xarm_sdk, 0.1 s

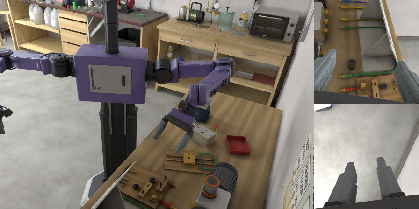R 368 -449 198, 0 0 -100, 100 -5 0, 34. L 524 261 332, 57 -50 -64, -66 -75 0, 94. Base. Camera 1230 199 934, -85 2 -53, -1 100 6
right.set_servo_cartesian([368.0, -448.7, 197.7, 179.8, -0.1, 87.3])
right.set_gripper_position(306)
left.set_servo_cartesian([524.1, 261.4, 332.2, 179.8, -49.9, -41.0])
left.set_gripper_position(850)
base.move(0.0, 0.0, 0.0)

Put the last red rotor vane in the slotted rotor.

right.set_servo_cartesian([368.5, -447.3, 197.5, 179.8, 0.0, 87.3])
left.set_servo_cartesian([523.2, 263.1, 332.1, 179.7, -50.0, -41.0])
base.move(0.3, 0.0, 5.9)
